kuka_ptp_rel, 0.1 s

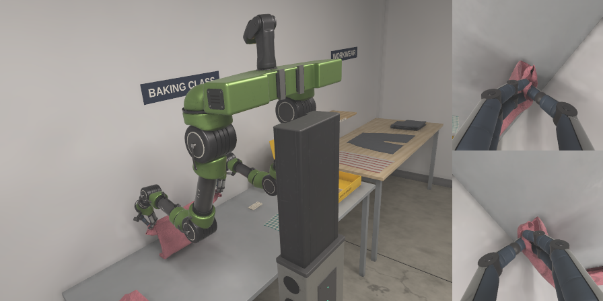R joints 4 14 88 -8 -55 -152, 658 -245 251, 19 16 -97, -89 43 -11, 0, tips 0 -7 146, 12 1 147, -12 5 148. L joints 0 15 87 -9 -54 -149, 665 211 250, 19 -17 -97, 91 40 11, 0, tips 0 7 145, 12 -6 147, -12 -5 147. Torso joints 841. Base. Camera -598 764 1040, 71 -62 -32, -68 -72 -10

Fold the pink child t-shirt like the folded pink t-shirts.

R: PTP_REL {A1 0.13, A2 -0.06, A3 0.14, A4 0.13, A5 -0.08, A6 -0.18}
L: PTP_REL {A1 0.05, A2 -0.08, A3 0.19, A4 0.06, A5 -0.12, A6 -0.09}
